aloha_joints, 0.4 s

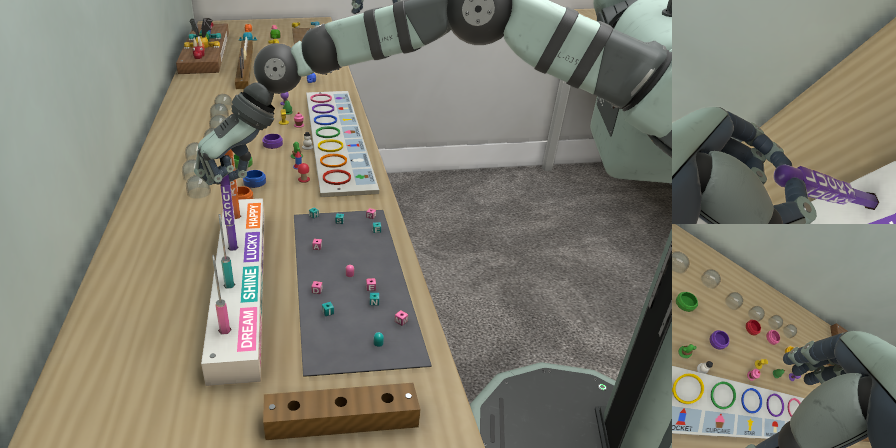R joints 156 30 36 97 58 -17 -18, 546 -266 330, 0 0 -100, 97 -26 0, 81, tips 13 -10 103, 18 89 104, 3 90 105, -11 90 102. L joints 117 -11 -5 52 19 -35 30, 710 206 164, 0 -1 -100, -82 -57 0, 3, tips 16 -28 90, 15 -49 92, 5 -37 53, -9 -36 47. Torso joints 701. Base. Camera 361 940 600, 19 -82 -54, -98 -22 -1
[2.043, -0.190, -0.084, 0.915, 0.334, -0.616, 0.519, 0.04, 0.016, -0.028, 0.090, 0.015, -0.049, 0.092, 0.005, -0.037, 0.053, -0.009, -0.036, 0.047, 2.730, 0.517, 0.626, 1.695, 1.010, -0.298, -0.316, 1.00, 0.013, -0.010, 0.103, 0.018, 0.089, 0.104, 0.003, 0.090, 0.105, -0.011, 0.090, 0.102, 0.701, 0.000, 0.000, 0.000]

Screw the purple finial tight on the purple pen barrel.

[2.115, -0.099, -0.072, 1.047, 0.105, -0.456, 0.296, 0.00, 0.018, -0.050, 0.076, 0.021, -0.027, 0.074, 0.005, -0.037, 0.053, -0.009, -0.036, 0.047, 2.732, 0.518, 0.626, 1.697, 1.010, -0.297, -0.315, 1.00, 0.013, -0.010, 0.103, 0.018, 0.089, 0.104, 0.003, 0.090, 0.105, -0.011, 0.090, 0.102, 0.701, 0.000, 0.000, 0.000]
